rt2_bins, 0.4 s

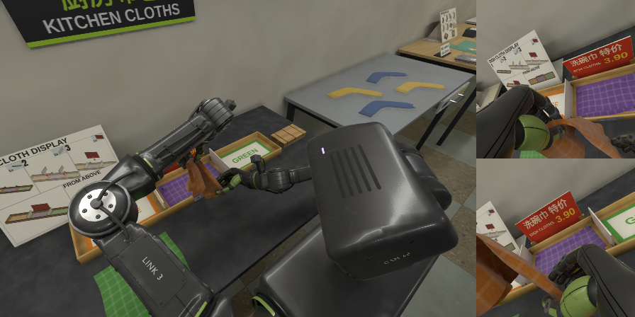R 474 -16 145, 29 86 -42, 91 -38 -15, 24, tips 15 27 124, 21 65 125, 4 68 125, -13 66 122, -27 74 110. L 497 38 287, -1 0 -100, -90 -43 1, 0, tips 18 -46 124, 21 -61 125, 4 -49 126, -12 -49 122, -27 -52 109. Base. Camera -4 252 764, 59 -45 -66, -62 -79 -2

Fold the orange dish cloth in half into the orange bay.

0 128 128 128 128 128 128 222 128 131 129 128 123 128 128 124 128 128 123 128 128 123 128 128 128 128 128 128 128 255 128 128 128 128 128 128 128 128 128 128 128 128 128 128 128 128 128 128
